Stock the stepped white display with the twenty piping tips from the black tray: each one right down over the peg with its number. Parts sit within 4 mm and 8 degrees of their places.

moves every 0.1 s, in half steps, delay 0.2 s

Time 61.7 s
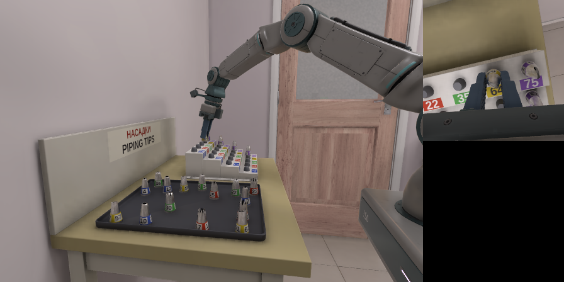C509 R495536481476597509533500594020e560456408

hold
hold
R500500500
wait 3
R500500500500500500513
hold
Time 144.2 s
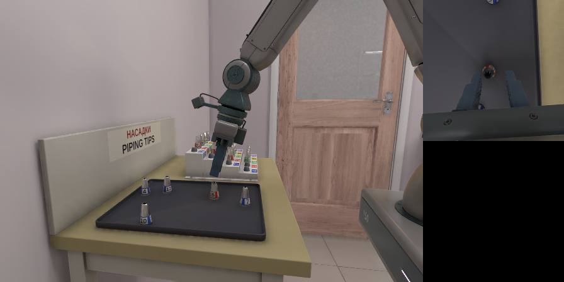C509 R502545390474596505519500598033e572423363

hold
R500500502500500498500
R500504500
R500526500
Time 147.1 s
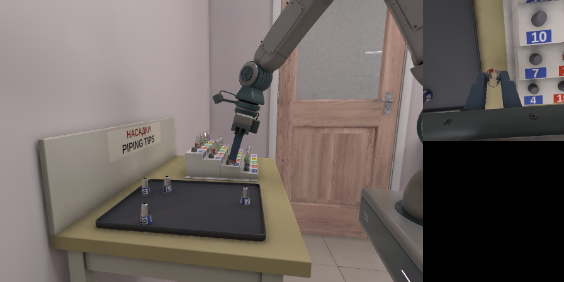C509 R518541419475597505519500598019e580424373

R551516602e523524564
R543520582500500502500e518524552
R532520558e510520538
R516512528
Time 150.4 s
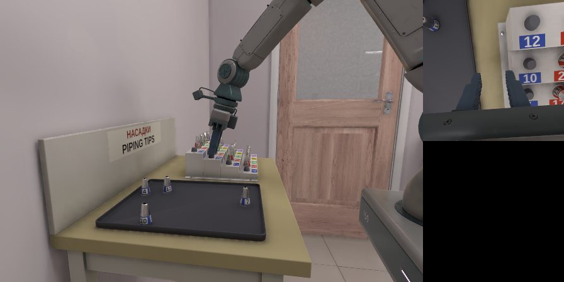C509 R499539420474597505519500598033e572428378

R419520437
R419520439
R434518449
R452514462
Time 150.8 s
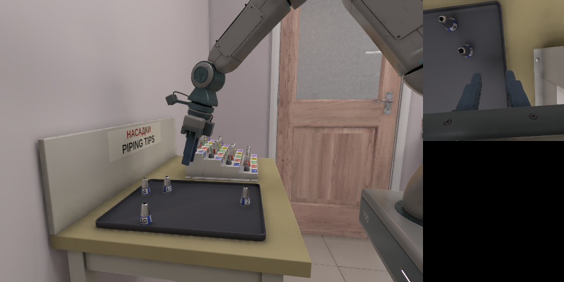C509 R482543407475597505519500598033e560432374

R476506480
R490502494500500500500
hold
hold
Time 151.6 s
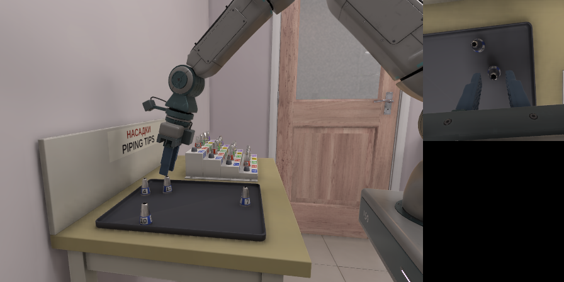C509 R471547399474597505519500598033e552436372

R500518500
R500506500
hold
hold
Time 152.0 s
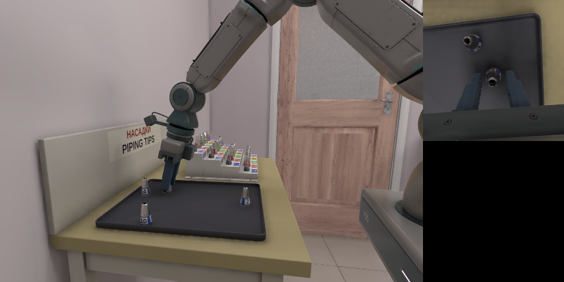C509 R472556399475597505519500598033e548440374

R500500500500500500483
hold
hold
hold
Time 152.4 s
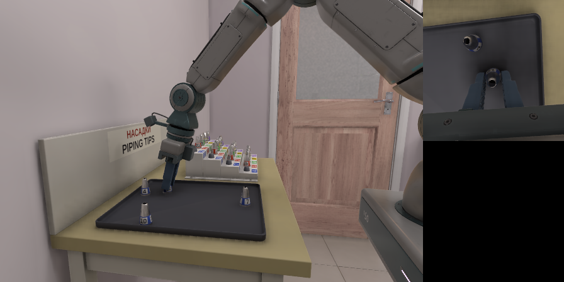C509 R472556399475597505519500598022e548440374

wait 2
R500496500
R500476500
R502452504
R510430524
R520422550
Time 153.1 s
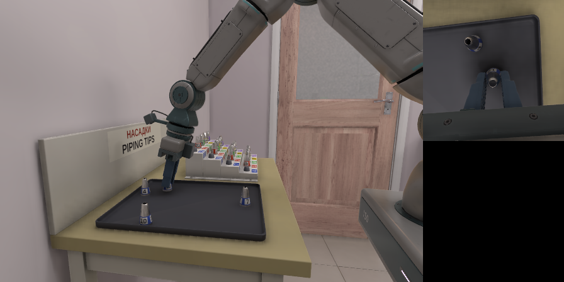C509 R471553399475597505519500598019e549439373

R527424574
R533436584
R535448590
R535456596
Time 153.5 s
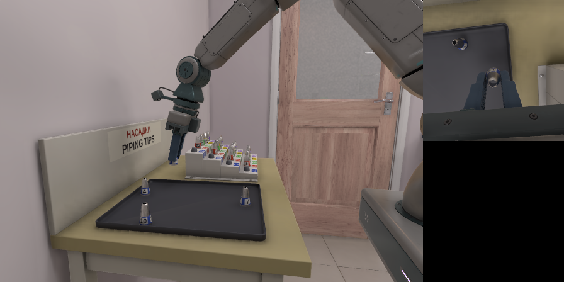C509 R476538410475597505519500598019e557434374

R537468600
R537482596
R531502578
R522516552
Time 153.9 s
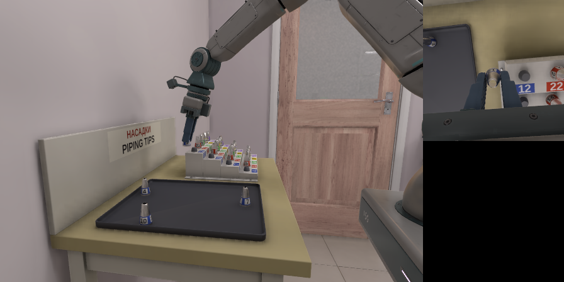C509 R483530430475597505519500598019e563434381

R510518526
hold
hold
hold
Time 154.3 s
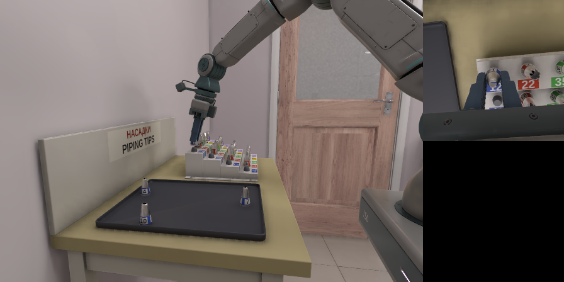C509 R487532439475597505519500598019e564436387

hold
R500512500
R500524500
R500530502
R500524502
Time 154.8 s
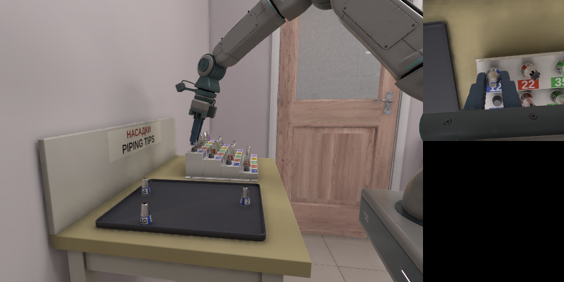C509 R487532439475597505519500598019e564437387

R502512500
hold
hold
hold
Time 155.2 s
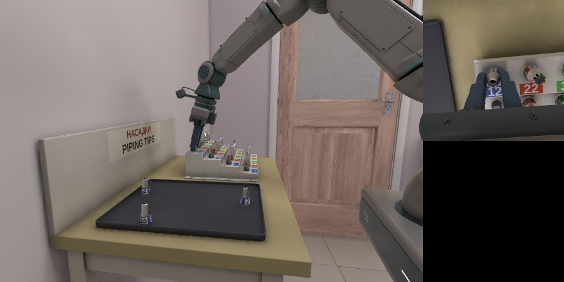C509 R487537439475597505519500598020e563438389

R500502500500500500514
hold
hold
hold
R500486500
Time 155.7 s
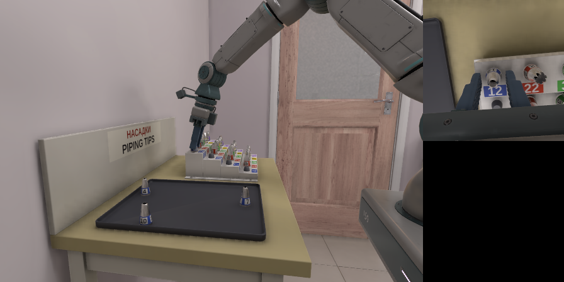C509 R487537439475597505519500598033e563438389

R500464500
R498444492
R496432478
R488448452
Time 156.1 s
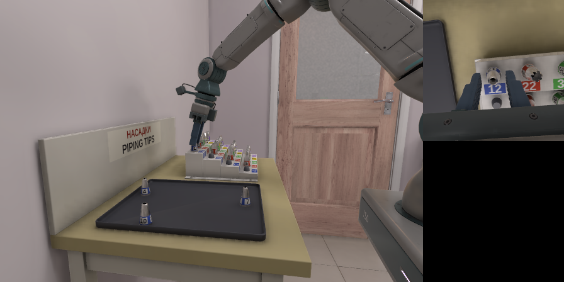C509 R487533439475597505519500598033e564437388

R481480424
R477510402
R477522396
R479524396
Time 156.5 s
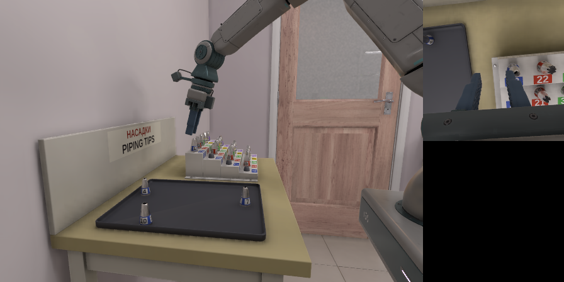C509 R484525428475597505519500598033e566432381

R479526398
R477526398
R477526398
R477528398
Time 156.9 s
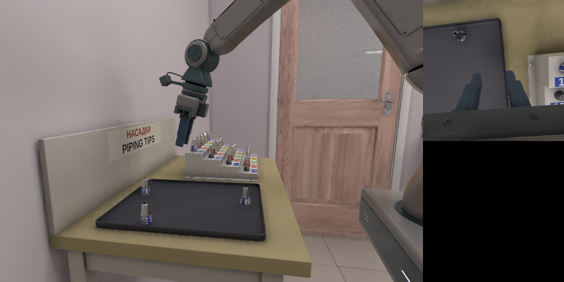C509 R480530407474597505519500598033e564429372

R477528398
R477530398
R477530400
R479532400
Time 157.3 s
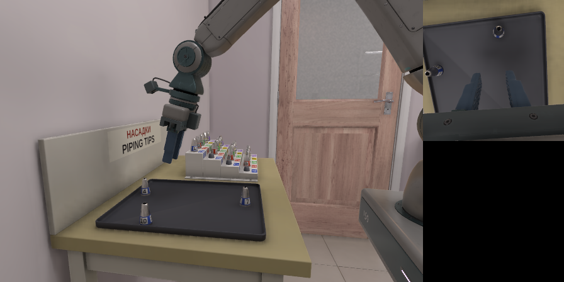C509 R475536386474597505519500598033e560429364

R477532400
R481530412
R485528432
R490518460
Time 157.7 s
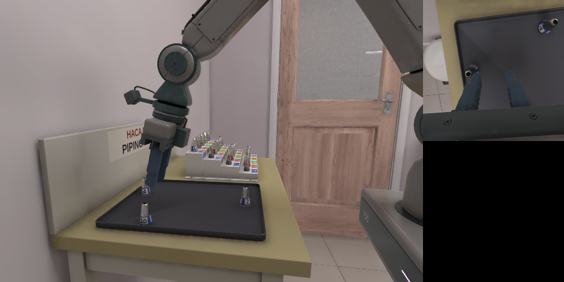C509 R471541368474596505519500598033e554430355

R496508482
R500502496
hold
hold
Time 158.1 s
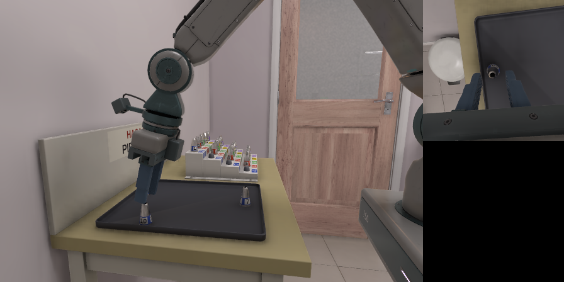C509 R468546358474597505519500598033e551432351

R496526500
R494550498
R494556498
R498538500
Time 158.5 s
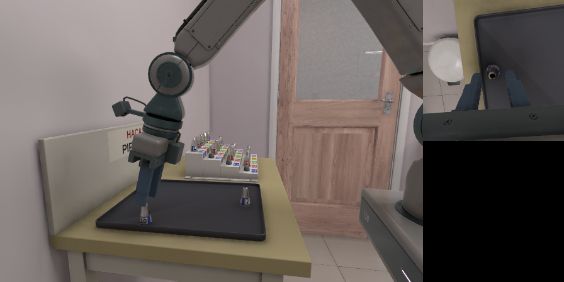C509 R468547358474596505519500598033e550433351

R502518502
hold
hold
hold
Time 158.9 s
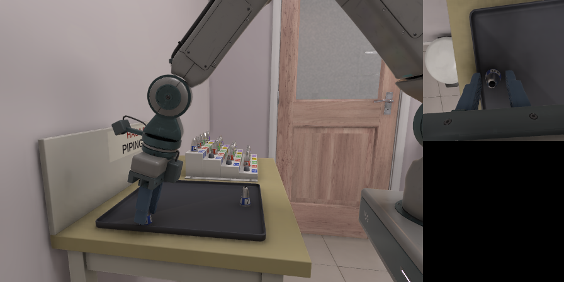C509 R468556358474597505519500598033e545436351

R500500500500500500483
hold
hold
hold
hold
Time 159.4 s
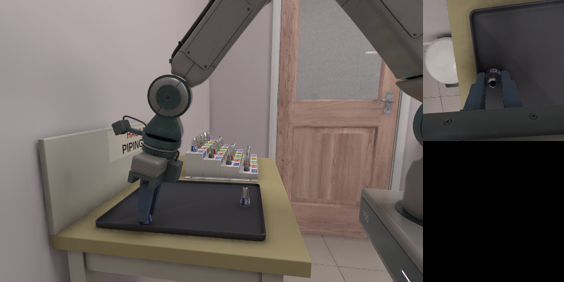C509 R468556358474596505519500598019e545436351

hold
R500488500
R500464500
R508442520
R524436556
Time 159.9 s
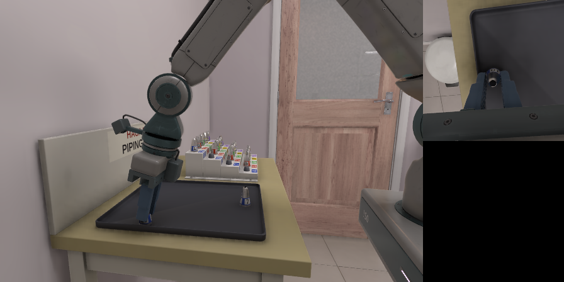C509 R468555358474597505519500598019e545436351

R537440586
R541448598
R541454600
R543462602
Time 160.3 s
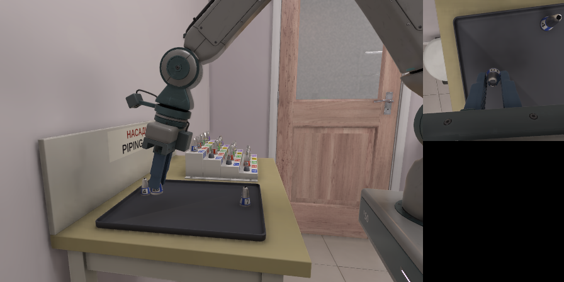C509 R473542370474596505519500598019e554430355

R543466604
R545470604
R543476606
R543482608
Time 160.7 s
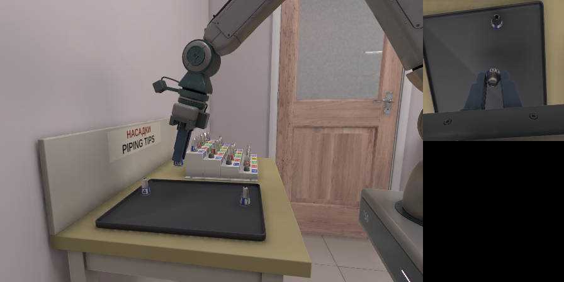C509 R482534391474597505519500598019e564427363

R543488608
R545496608
R545506608
R545518606
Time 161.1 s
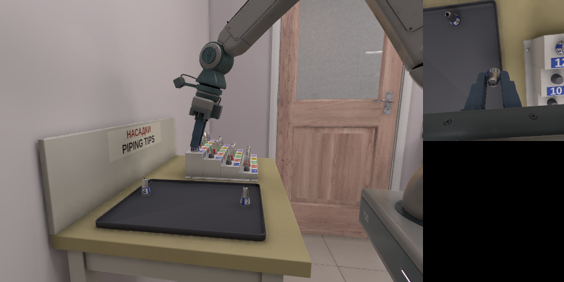C509 R491531412474597505519500598019e569426371

R539524594e510520556
R529528570
R518522542
R506512518
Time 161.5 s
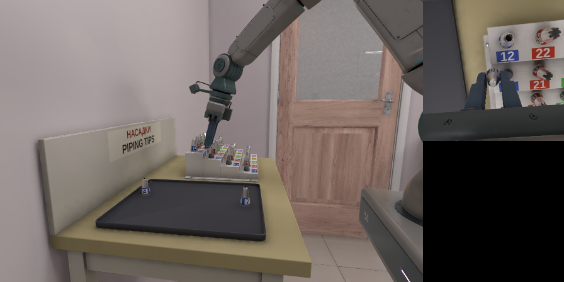C509 R499534433475597505519500598019e571430381

R502502504
hold
hold
hold
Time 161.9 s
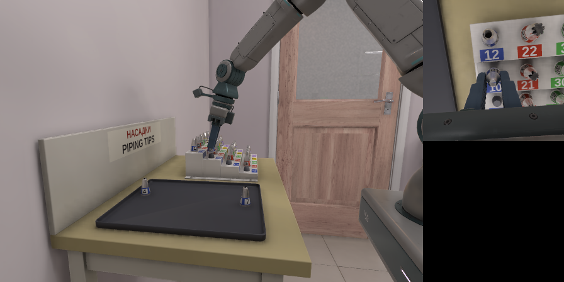C509 R501536437475597505519500598019e572432385

R500512500
R500524500
R500528500
R500522500
R500512500
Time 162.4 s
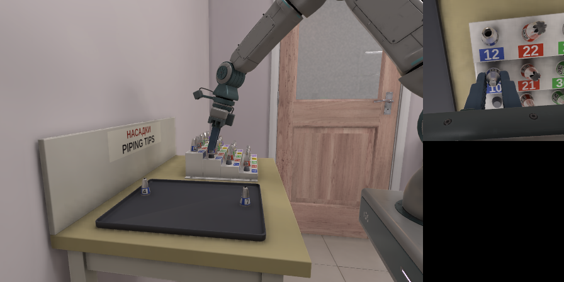C509 R501539437475597505519500598019e571432386

hold
R500502500
hold
R500502500500500500514
hold
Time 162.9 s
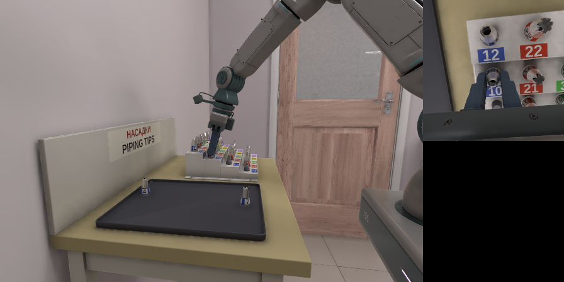C509 R501541437475597505519500598019e570433387

hold
hold
R500496500
R500478500
R500456496
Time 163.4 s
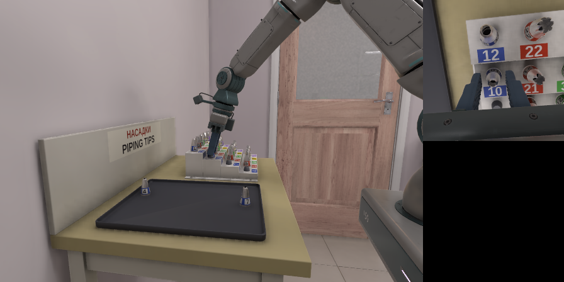C509 R501542437475597505519500598033e570433387

R506438480
R512436458500500498500
R521460432
R527492410498498496500
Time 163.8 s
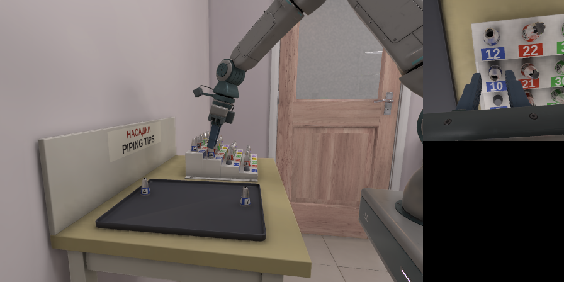C509 R501534435475597505519500598033e573430384

R531514402498500496500
R529522400498500494500
R529528402
R529530404500500496500
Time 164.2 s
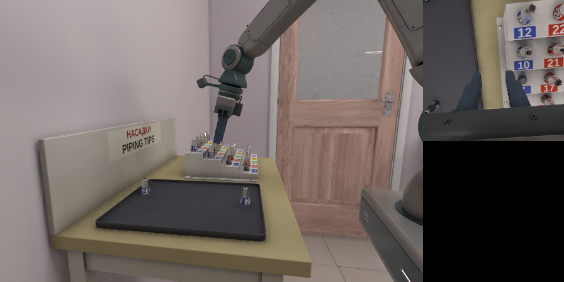C509 R506530419477597505519500598033e578424372

R531532406500500496500
R531534404498500494500
R529538406
R527538410498500496500
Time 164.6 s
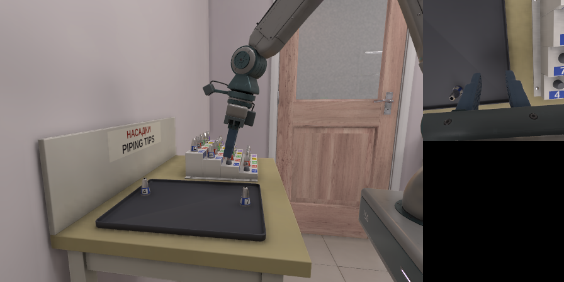C509 R512536399479598505519499598033e581420363

R523534426
R516526448500500496500
R508514474
hold
